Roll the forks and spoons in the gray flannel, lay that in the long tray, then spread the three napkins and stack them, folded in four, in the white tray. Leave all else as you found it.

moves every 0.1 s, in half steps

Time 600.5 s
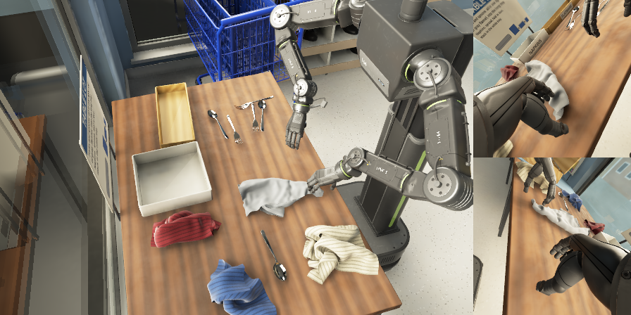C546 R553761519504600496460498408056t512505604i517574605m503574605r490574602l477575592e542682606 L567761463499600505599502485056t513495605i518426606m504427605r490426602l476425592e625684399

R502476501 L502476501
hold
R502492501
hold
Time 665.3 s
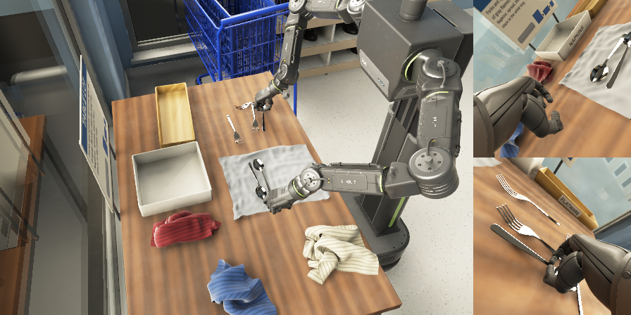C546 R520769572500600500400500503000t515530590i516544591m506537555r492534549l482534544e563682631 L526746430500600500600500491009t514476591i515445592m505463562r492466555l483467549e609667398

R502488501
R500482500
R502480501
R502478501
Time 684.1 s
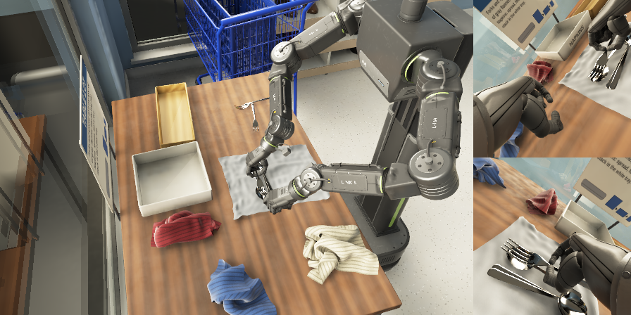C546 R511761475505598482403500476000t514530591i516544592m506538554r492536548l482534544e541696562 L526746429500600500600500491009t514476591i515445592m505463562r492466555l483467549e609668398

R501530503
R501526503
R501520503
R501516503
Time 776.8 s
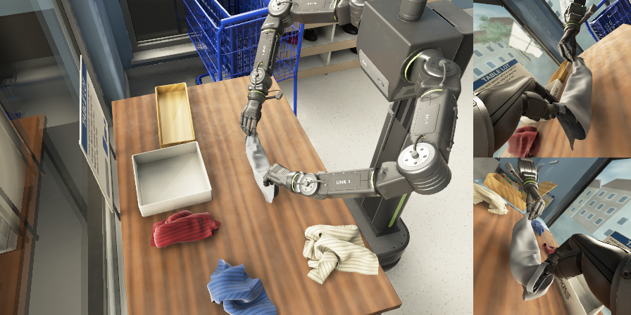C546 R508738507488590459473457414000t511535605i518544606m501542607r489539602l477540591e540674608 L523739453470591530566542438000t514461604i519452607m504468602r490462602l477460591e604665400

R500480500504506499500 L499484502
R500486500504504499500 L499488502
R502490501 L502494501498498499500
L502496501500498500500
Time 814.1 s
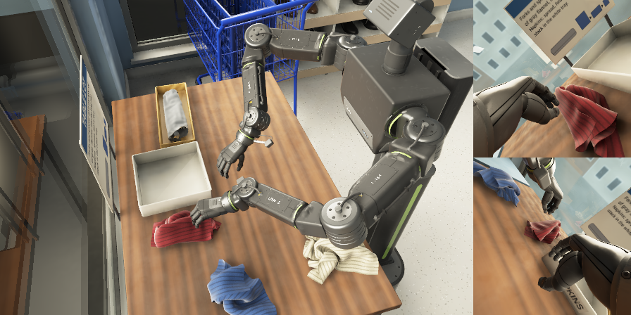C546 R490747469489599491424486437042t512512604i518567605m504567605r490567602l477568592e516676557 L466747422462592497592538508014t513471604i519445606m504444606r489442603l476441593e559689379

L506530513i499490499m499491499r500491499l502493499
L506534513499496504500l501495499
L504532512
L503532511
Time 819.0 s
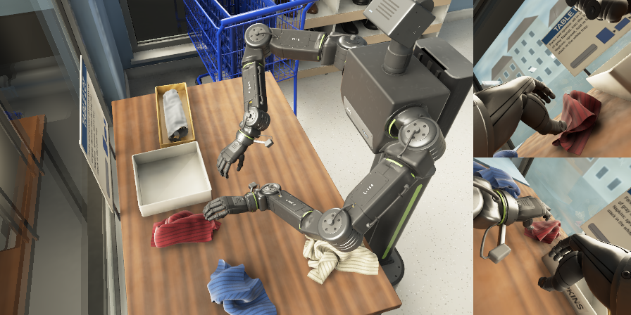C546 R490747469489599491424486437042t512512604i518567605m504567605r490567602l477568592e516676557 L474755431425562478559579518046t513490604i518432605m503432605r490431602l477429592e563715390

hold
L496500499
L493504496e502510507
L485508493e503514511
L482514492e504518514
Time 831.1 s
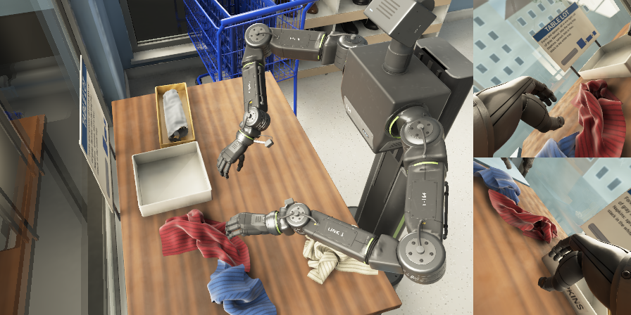C546 R490747469489599491424486437042t512512604i518567605m504567605r490567602l477568592e516675557 L495735403450587505586550490030t513482604i518439605m503439605r490439602l477437592e596689356

L554584463501492511500e551540498
L554584465501490511500
L551580468501492509500
L540574475502494507500
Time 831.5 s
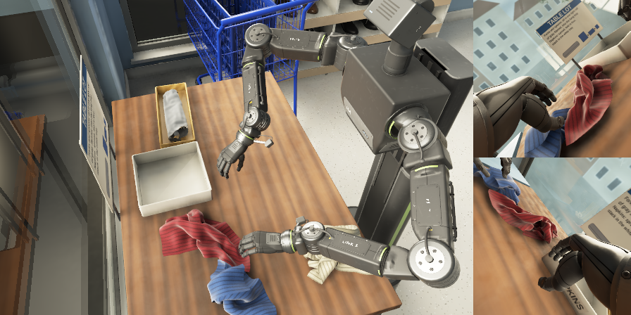C546 R490747469489599491424486437042t512512604i518567605m504567605r490567602l477568592e516676557 L504750396444583503583556495030t513482604i518439605m503439605r490439602l477437592e605696356

L527564482500496506500
L513554492
L504546495499498502500
L498540499
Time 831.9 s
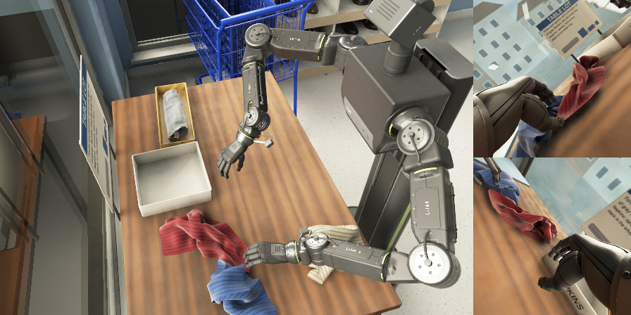C546 R490747469489599491424486437042t512512604i518567605m504567605r490567602l477568592e516676557 L506760394443582503582557496030t513482604i518439605m503439605r490439602l477437592e608701358

L496536501
L491528501
L489520501
L483510501
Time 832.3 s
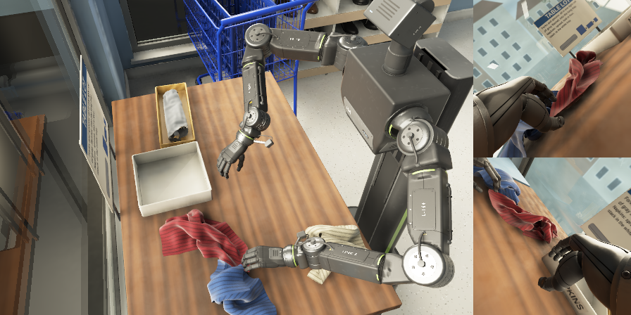C546 R490747469489599491424486437042t512512604i518567605m504567605r490567602l477568592e516676557 L505765394443582503582557497030t513482604i518439605m503439605r490439602l477437592e606705360

L481504500
L479500501
L481500500
L485500501
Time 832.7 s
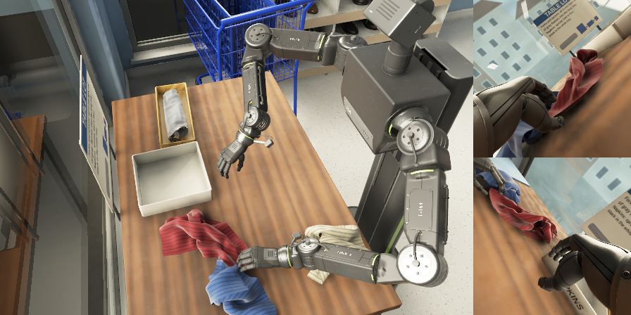C546 R490747469489599491424486437042t512512604i518567605m504567605r490567602l477568592e516676557 L501765394443582503582557496030t513482604i518439605m503439605r490439602l477437592e604706361

L489500501
hold
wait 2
Lt500498500i500502500m500503500r500504500l500501500
Lt500496500i500504500m500505500r500506500l500503500
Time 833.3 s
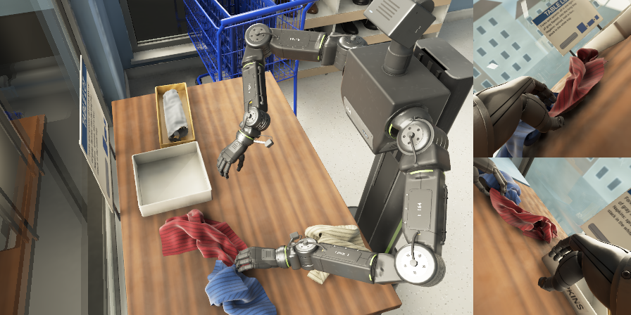C546 R490747469489599491424486437042t512512604i518567605m504567605r490567602l477568592e516676557 L500765394443582503582557496030t513482604i518440605m503440605r490440602l477437592e603707361

Lt500496500m500505500
Lt500496500i500504500m500505500r500506500l500504500
Lt500497500i500504500m500505500r500506500l500504500
Lt500497500i500504500m500505500r500506500l500504500
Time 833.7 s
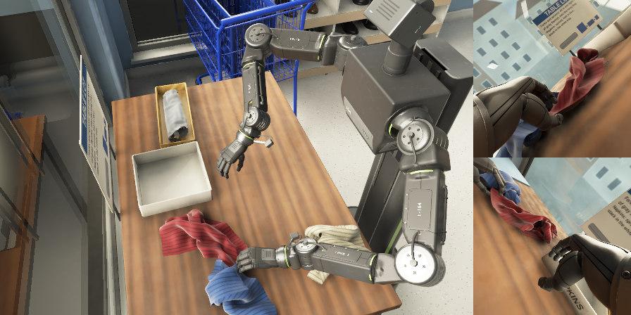C546 R490747469489599491424486437042t512512604i518567605m504567605r490567602l477568592e516676557 L500765394443582503582557496019t513477604i518445605m503446605r490448603l477442592e603707361

Lt500497500i500504500m500505500r500506500l500506500
Lt500497500i500504500m500505500r500506500l500506499
Lt500497500i500504500m500505500r500506500l500506499
Lt500496500i500504500m500506499r500506499l500506500
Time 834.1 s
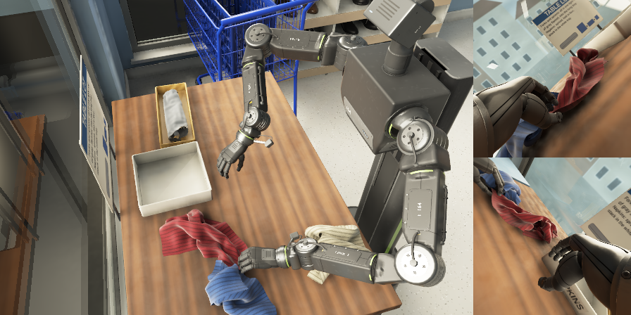C546 R490747469489599491424486437042t512512604i518567605m504567605r490567602l477568592e516676557 L500765394443582503582557496010t513474604i518450605m503452606r489455603l477449591e603707361

Lt500496500i500504500m500506499r500506499
Lt500496500i500504500m500505500r500505500l500505500
Lt500496500i500504500m500504500l500506500
Lt500496500i500505500m500505500l500506500
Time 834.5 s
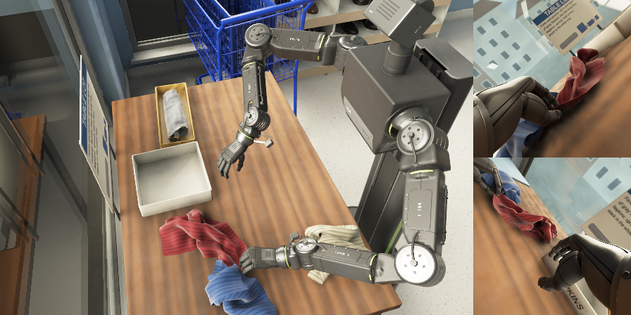C546 R490747469489599491424486437042t512512604i518567605m504567605r490567602l477568592e516676557 L500765394443582503582557496001t513470604i518454605m503459605r489461603l477455592e603707361

Lt500496500i500505500l500505500
Lt500495500i500505499
Lt500494499i500506498
Lt499494499
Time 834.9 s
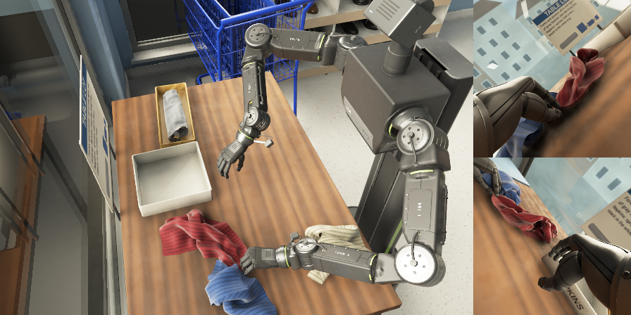C546 R490747469489599491424486437042t512512604i518567605m504567605r490567602l477568592e516676557 L500765394443582503582557496000t513469605i518458605m503460606r489462603l476460592e603707361

Lt500491497m501504498
Lt501484494i499508497m501506497
Lt502479491i498511495m501508496
hold
Li498510496
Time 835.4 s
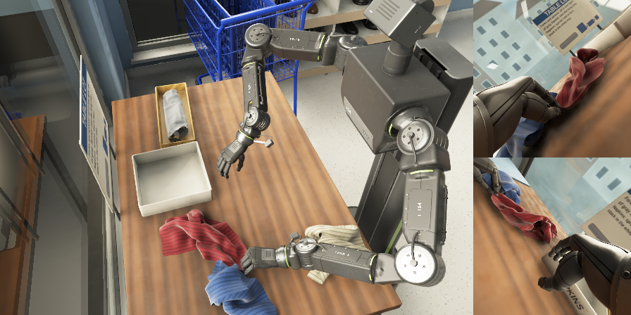C546 R490747469489599491424486437042t512512604i518567605m504567605r490567602l477568592e516676557 L500765394443582503582557496000t514466604i518459605m502461606r489462603l476460592e603707361

hold
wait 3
L502496501
L504492501500502500500
L506488500501504498500
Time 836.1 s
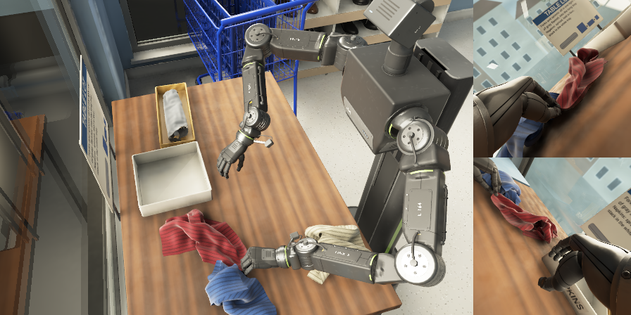C546 R490747469489599491424486437042t512512604i518567605m504567605r490567602l477568592e516676557 L500765394443582503582557496000t514466604i517459605m502461606r489462603l476460592e603707361

L509484499499506497500
L511480497499506496500
L514476496499508496500
L514474496499508496500
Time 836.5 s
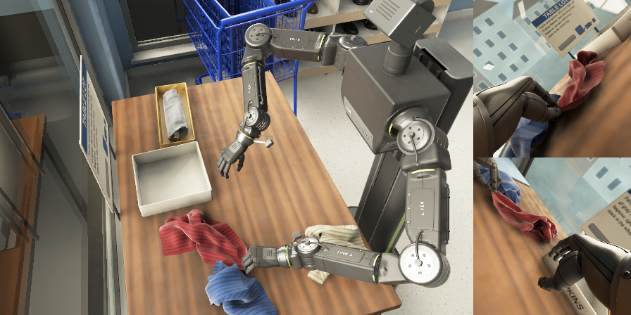C546 R490747469489599491424486437042t512512604i518567605m504567605r490567602l477568592e516676557 L501762393445583504583555493000t513466604i517459605m502461606r489462603l476460592e604704359

L514472496499510496500
L515472492499510496500
L518472491499512496500
L520472485501512496500
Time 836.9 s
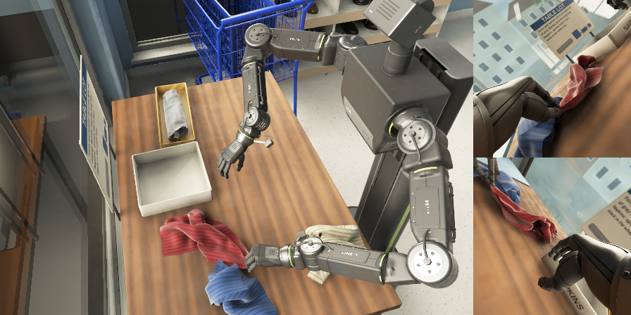C546 R490747469489599491424486437042t512512604i518567605m504567605r490567602l477568592e516676557 L504758392447585507584553488000t513466604i517459605m502461606r489462603l476460592e606699357

L520472483501514498500
L521472482501514498500
L523472482499514497500
L523472482499514497500
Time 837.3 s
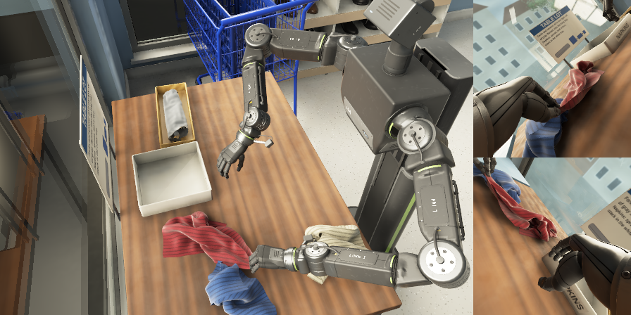C546 R490747469489599491424486437042t512512604i518567605m504567605r490567602l477568592e516676557 L507754389449585511584552482000t513466604i517459605m502461606r489462603l476460592e611695355

L523472482499514497500
L523472482501514498500
L521472482501514498500
L520474483500512500500
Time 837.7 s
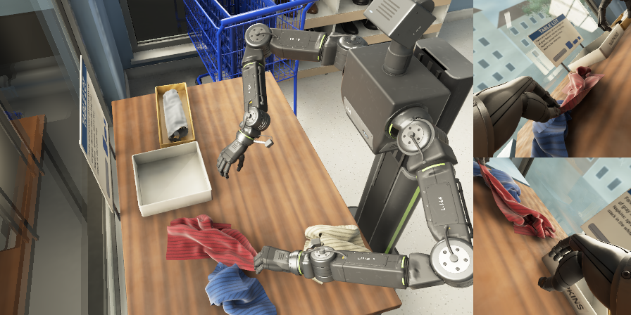C546 R490747469489599491424486437042t512512604i518567605m504567605r490567602l477568592e516676557 L511749386452586515583551475000t513466604i517459605m502461606r489462603l476460592e616692355

L518478485500512500500
L515482488500508500500
L511488491500506500500
hold
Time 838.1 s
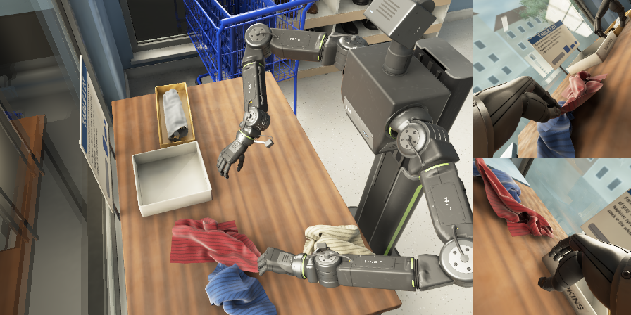C546 R490747469489599491424486437042t512512604i518567605m504567605r490567602l477568592e516676557 L513746383453586517581550471000t513466604i517459605m502461606r489462603l476460592e620692355

L504496501500502500500
hold
hold
hold
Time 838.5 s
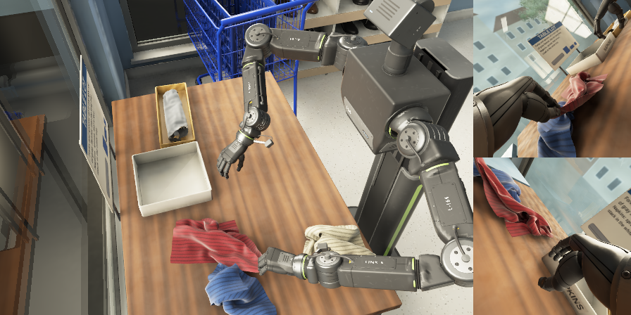C546 R490747469489599491424486437042t512512604i518567605m504567605r490567602l477568592e516676557 L513746383453586518581550470000t513466604i517459605m502461606r489462603l476460592e620692355

R501502490500502500500
R500506475503504499500
R498514449503508497500
R495522425504510495500e480514409
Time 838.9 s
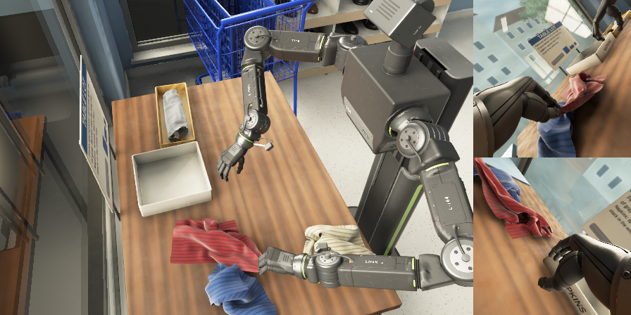C546 R489748465490599492422487438042t512512604i518567605m504567605r490567602l477568592e515677552 L513746383453586518581550470000t513466604i517459605m502461606r489462603l476460592e620692355

R495528408504512493500e481516393
R493530399504512493500e487522380
R495530395504514493500e495526380
R495530395504514493500e503526375
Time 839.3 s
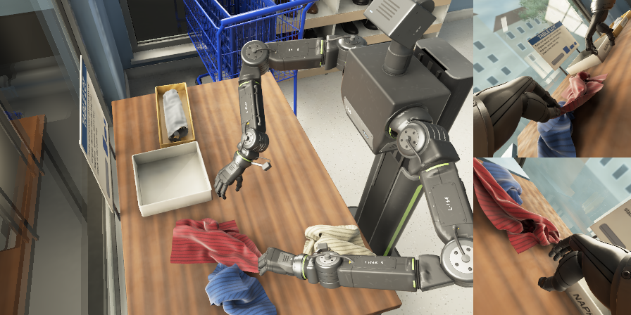C546 R488753449494600496418493444042t512512604i518567605m504567605r490567602l477568592e512680534 L513746383453586518581550470000t513466604i517459605m502461606r489462603l476460592e620692355

R495530401504514493500
R496532410504512495500
R498532430503508497500
R499534453503506499500
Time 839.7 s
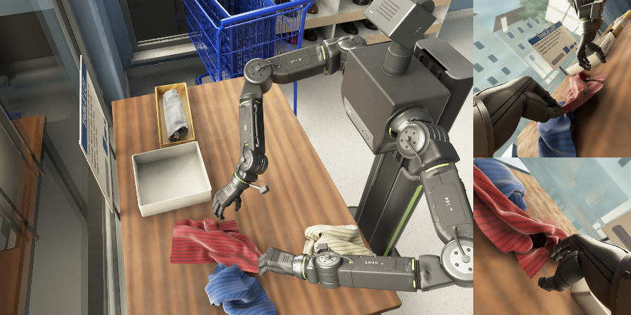C546 R487759433498600499414498450042t512512604i518567605m504567605r490567602l477568592e514685516 L513746383453586518581550470000t513466604i517459605m502461606r489462603l476460592e620692355

R499534477 L501498503
R501536492
R500534500
R501532503
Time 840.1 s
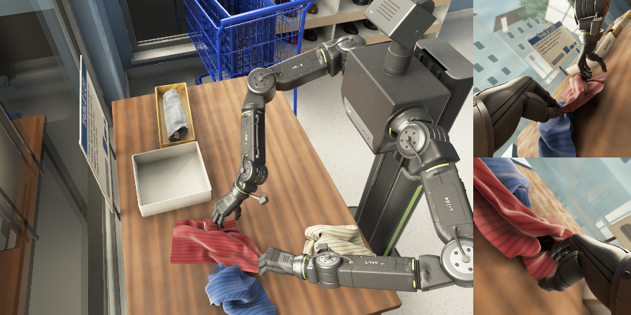C546 R487765430499600500413499451042t512512604i518567605m504567605r490567602l477568592e516689511 L513746383453586518581550470000t513466604i517459605m502461606r489462603l476460592e620692355

R501526503
R501520503
hold
hold
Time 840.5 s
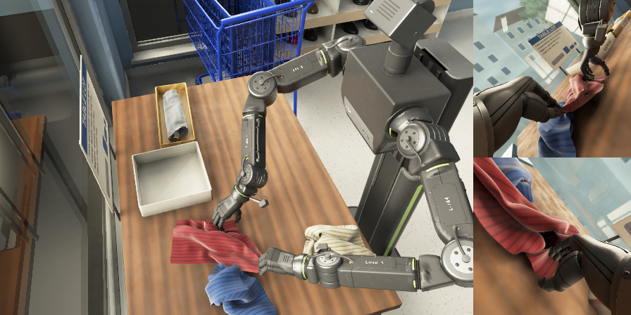C546 R487768430498600500413499451042t512512604i518567605m504567605r490567602l477568592e517692510 L513746383453586518581551470000t513466604i517459605m502461606r489462603l476460592e620692355

hold
Rm499499500
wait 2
Rt500505500i500495500m500495500r500495500l500494500
hold
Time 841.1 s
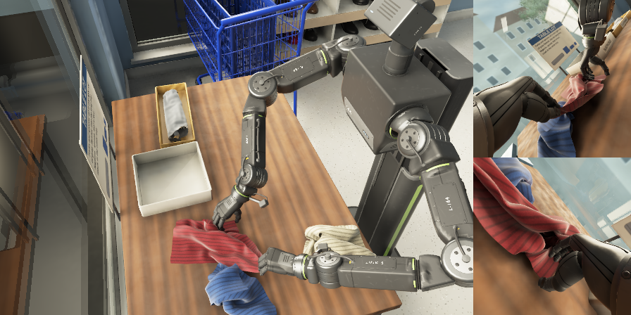C546 R487768430499600500413499451041t512512604i518566605m503566605r490566602l477567592e517692510 L513746383453586518581550470000t513466604i517459605m502461606r489462603l476460592e620692355

Ri500495500m500495500r500495500l500495500
Ri500495500m500495500r500495500l500495500
Rt500505500i500495500r500495500l500495500
Ri500495500m500496500r500495500l500495500
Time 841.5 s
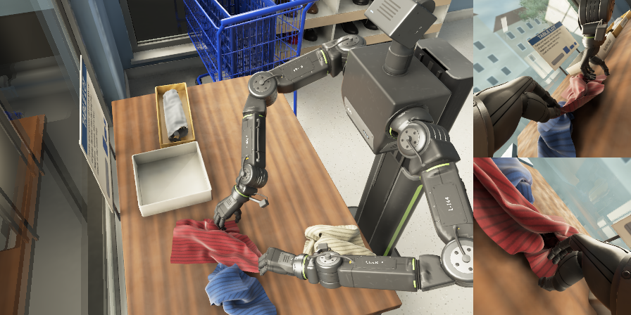C546 R487768430499600500413499451035t512512604i518560605m503559605r490559602l477560592e517692510 L514746383453586518581550470000t513466604i517459605m502461606r489462603l476460592e620692355

Rt500506500i500495500m500496500r500495500l500495500
Ri500495500m500496500r500495500l500495500
Rt501507500i500495500m500496500r500495500l500495500
Rt501507500i500494500m500495500r500495500l500495500
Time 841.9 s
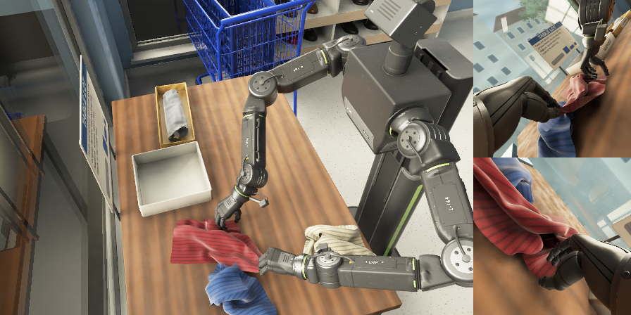C546 R487768430499600500413499451028t512513605i518555606m503554605r490552602l477553592e517692510 L514746383453586518581550470000t513466604i517459605m502461606r489462603l476460592e620692355

Rt501508500i500494500r500495500l500495500
R501506503t500509499i500494499m500495500r500495500l500495500
Rt500509499i500493499m500495500r500494500l500495500
Rt500509499i500494500m500495500r500494500l500495500
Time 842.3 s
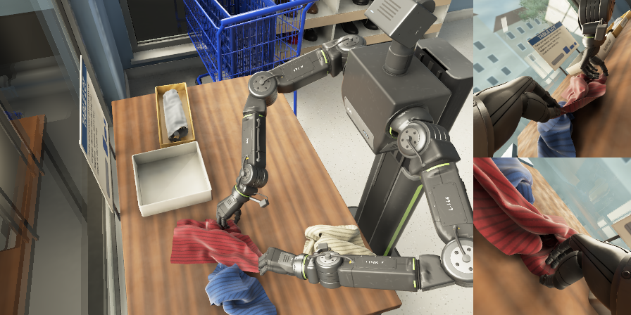C546 R487768430499600500413499451018t512517605i518547605m503548605r490546603l476547592e517692510 L514746383453586518581551470000t513466604i517459605m502461606r489462603l476460592e620692355

Rm500495500r500494500l500495500
Rt501509500i500495500m500495500r500494500l500495500
Rt501507500i500495499m500495500l501495500
Rt500507500i500495499m500495500
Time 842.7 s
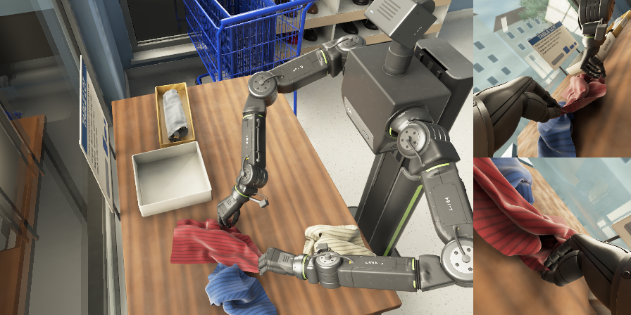C546 R487768430499600500413499451005t512524605i518542605m503542605r489539603l477541592e517692510 L513746383453586518581550470000t513466604i517459605m502461606r489462603l476460592e620692355

Rt500508500i500496499m500495500r500498499
Rt500508499i500497499
Rt501510499
Rt501511499
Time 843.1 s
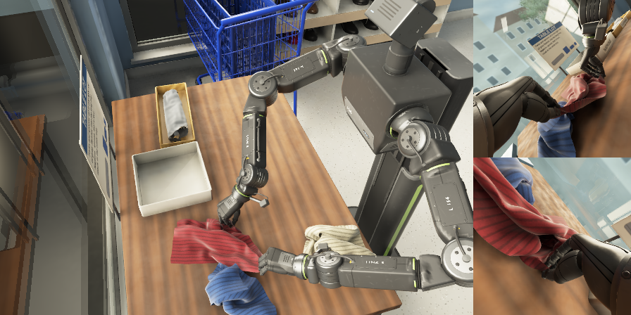C546 R487768430499600500413499451001t512526606i518539604m503539606r489538602l477539592e517692510 L514746383453586518581551470000t513466604i517459605m502461606r489462603l476460592e620692355

hold
Rt501513499
Rt501514498
R499506504499500502500t501516496i499500500m501497499
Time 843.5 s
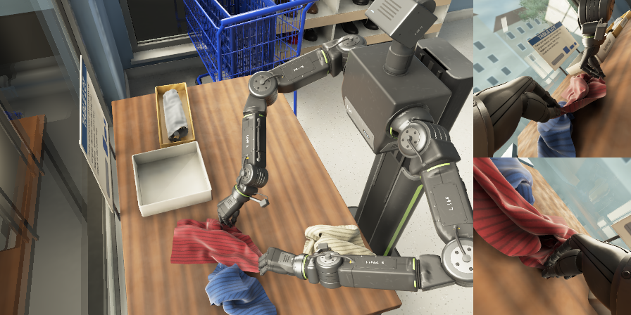C546 R487768430499600500413499451000t512528607i518540605m503539606r489538602l477539592e517692510 L514746383453586518581551470000t513466604i517459605m502461606r489462603l476460592e620692355

R500502506497498503500t502526491i499493497m501495497
R501494509496496507500t504534486i498488494m501492495
R505486510492496510500t503532487e492488516
R508476513492494512500t503530488i498488495m500492496e491484522
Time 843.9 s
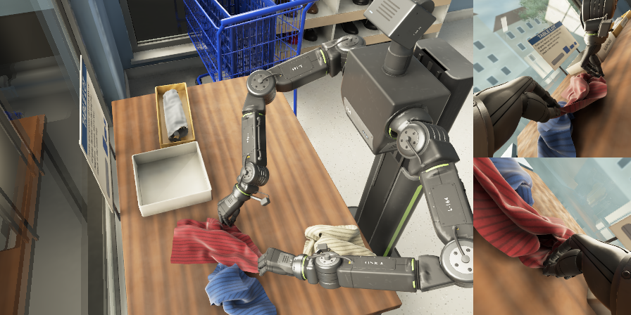C546 R487767431495600497414494449000t512532606i519541605m506541607r489538602l477539592e516691512 L513746383453586518581550470000t513466604i517459605m502461606r489462603l476460592e620692355

R512470515492494512500t503528489
R512470515492494512500
R511470512492494512500t505526490i501488495m502492496
R509472511492494512500
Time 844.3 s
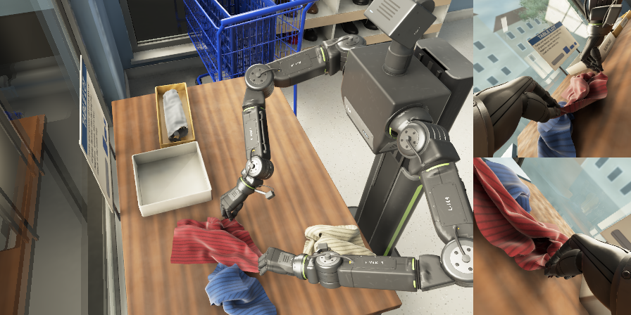C546 R489762433488599492417486447000t509532606i515541605m502541607r489538602l477539592e515689517 L513746383453586518581550470000t513466604i517459605m502461606r489462603l476460592e620692355

R509474511494494513500
R509478511494494511500
R506484508496496507500
R504490506
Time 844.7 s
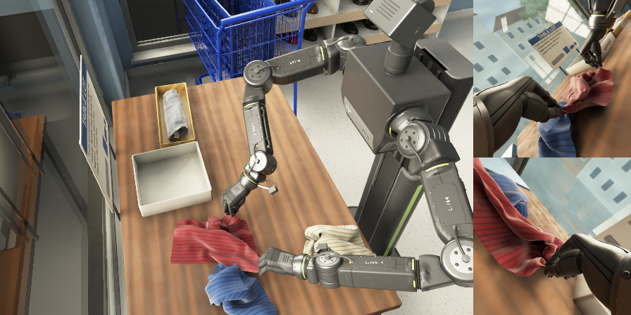C546 R490758434483598489419480445000t510532606i515541605m503541607r489538602l477539592e514688521 L513746383453586518581550470000t513466604i517459605m502461606r489462603l476460592e620692355

Rt505526490
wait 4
R501500504
hold
hold
hold
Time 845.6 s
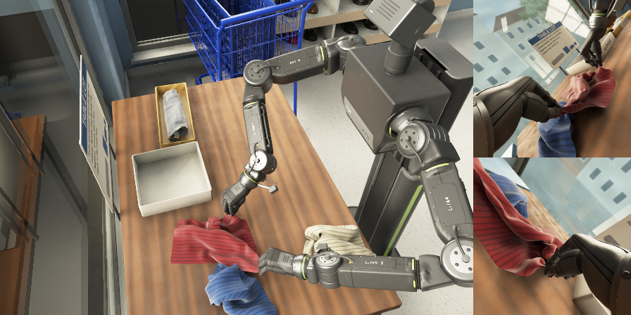C546 R490758434483598489419480445000t510532606i515541605m503541607r489538602l477539592e514688521 L513746383453586518581550470000t513466604i517459605m502461606r489462603l476460592e620692355

R503494505 L503496505
R503488509499498502500 L502492507
R503480516496498505500 L501484511
R506472521496498507500e494484523 L499478515
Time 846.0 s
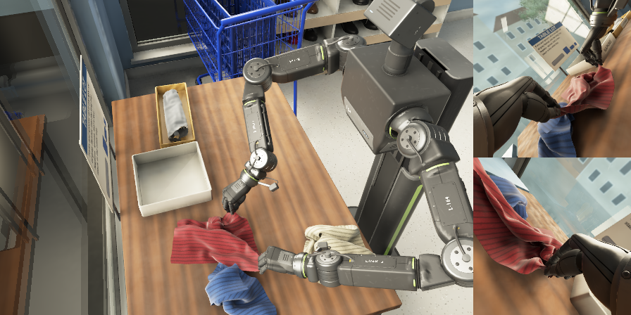C546 R490757435482598488420478444000t510532606i515541605m503541607r489538602l477539592e513687523 L513745384453586518581550470000t513466604i517459605m502461606r489462603l476460592e620691355

R508462526493496508500e493478534 L500472519
R509456530493496508500 L501466521499500502500
R509452530493496508500 L501464521
R508452532493496508500 L501462523501500503500
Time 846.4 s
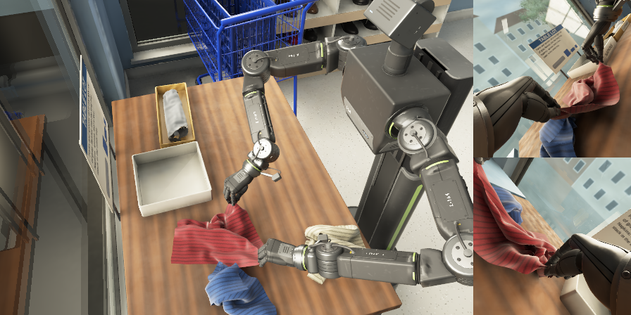C546 R491750439478596484422473443000t510532606i515541605m503541607r489538602l477539592e512684529 L513740387452586518581551470000t513466604i517459605m502461606r489462603l476460592e618685353

R508452532492496510500 L501462523e487462494
R508452534492494510500 L501464523e485458493
R508452532492494510500 L501464523499500502500e485460495
R508452532493494508500 L501464521e489464496
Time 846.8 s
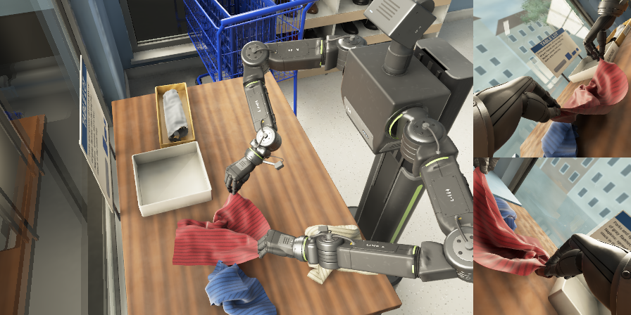C546 R492741445472594479426465442000t510532606i515541605m503541607r489538602l477539592e512680537 L513734391451585518580552470000t513466604i517459605m502461606r489462603l476460592e617679353

R510452533493496508500e502484526 L503464524e490468499
R508452534493496508500e503478541 L503464524e492472497
R507452536493496508500e505482550 L502464526501500503500e492476499
R508454539493496508500e508482553 L501462530e493476502
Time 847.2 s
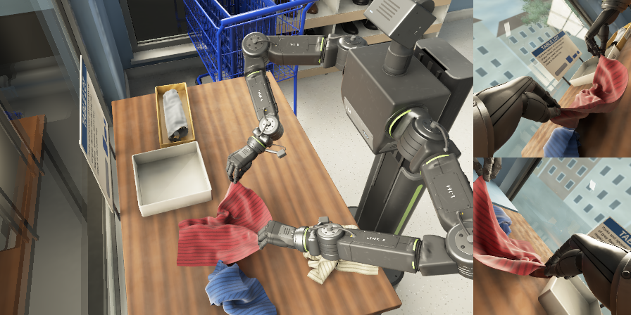C546 R493733450468591475429459442000t510532606i515541605m503541607r489538602l477539592e513677544 L513728394450585518580553471000t513466604i517459605m502461606r489462603l476460592e616674352

R509454543493496508500e510480554 L501462534501498503500
R508456545494496506500 L503462537
R508456547494496506500 L503464537499496502500e489484501
R508458547494496506500 L503464537499496502500e494492500
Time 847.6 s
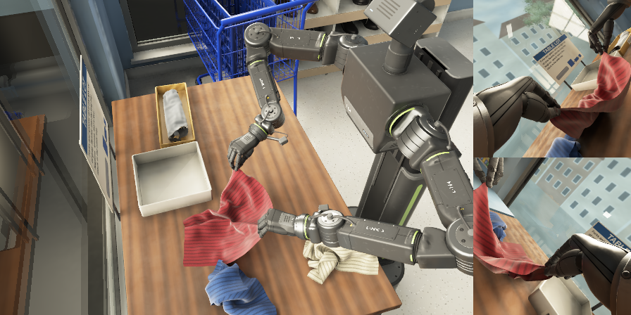C546 R494726457465589471432454442000t510532606i515541605m503541607r489538602l477539592e515673554 L513722400449584518580554472000t513466604i517459605m502461606r489462603l476460592e615670352

R510458547494496506500 L504466539501496503500
R510458547494496506500 L503464541501496503500
R510458547494496504500 L503464541e487498502
R507458549496496505500e529482558 L503464541501496503500
